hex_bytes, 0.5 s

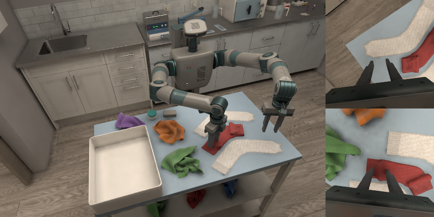R 207 892 719, 0 100 1, 70 0 72, 45. L 494 831 737, 0 100 0, -99 0 14, 46. Base. Camera 1761, -5 66 75, 100 7 0

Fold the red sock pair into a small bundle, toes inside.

8087FF8AB800800800A60800800800800800800A4E800800800
